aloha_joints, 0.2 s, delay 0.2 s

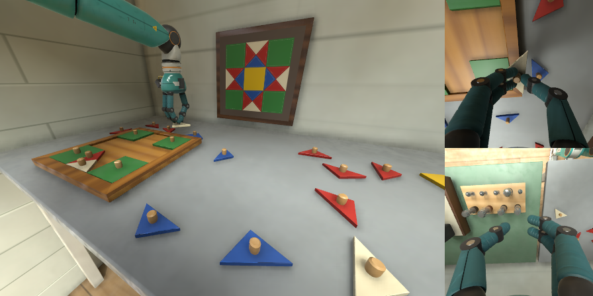R joints 99 116 -64 93 109 -105 -84, 375 -541 297, -1 0 -100, 0 100 0, 28, tips 0 -23 145, 12 22 147, -12 22 147. L joints 99 73 -86 67 -78 78 9, 593 420 84, 1 0 -100, 99 -10 1, 4, tips 0 11 146, 12 -10 147, -12 -10 147. Torso joints 422. Base. Camera 184 41 207, 82 40 -41, 44 -90 0
[1.735, 1.277, -1.499, 1.169, -1.370, 1.357, 0.155, 0.03, 0.000, 0.011, 0.146, 0.012, -0.010, 0.147, -0.012, -0.010, 0.147, 1.734, 2.018, -1.117, 1.627, 1.904, -1.824, -1.467, 0.23, 0.000, -0.023, 0.145, 0.012, 0.022, 0.147, -0.012, 0.022, 0.147, 0.422, 0.000, 0.000, 0.000]

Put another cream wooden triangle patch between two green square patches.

[1.653, 1.410, -1.492, 1.199, -1.341, 1.316, 0.170, 0.00, 0.000, 0.008, 0.144, 0.012, -0.007, 0.146, -0.012, -0.008, 0.146, 1.734, 2.017, -1.117, 1.627, 1.903, -1.824, -1.468, 0.23, 0.000, -0.024, 0.145, 0.012, 0.023, 0.147, -0.012, 0.023, 0.147, 0.422, 0.000, 0.000, 0.000]
